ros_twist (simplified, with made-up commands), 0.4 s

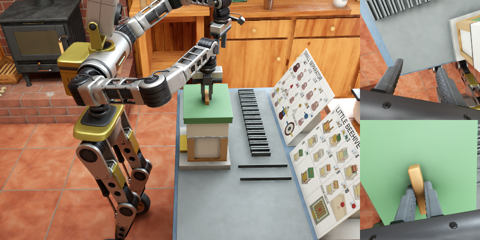R 457 -39 1104, 0 -1 -100, 98 18 0, 15. L 479 240 1175, 0 0 -100, -34 -94 0, 56. Base. Camera 597 -1172 1877, -17 77 -61, 98 19 -4

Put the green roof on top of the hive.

right_twist: {linear: {x: 0.000, y: 0.000, z: -0.008}, angular: {x: 0.00, y: 0.00, z: 0.00}}
right_gripper: {position: 0.000}
left_twist: {linear: {x: 0.000, y: 0.000, z: 0.000}, angular: {x: 0.00, y: 0.00, z: 0.00}}
left_gripper: {position: 0.056}
cmd_vel: {linear: {x: 0.000, y: 0.000}, angular: {z: 0.000}}
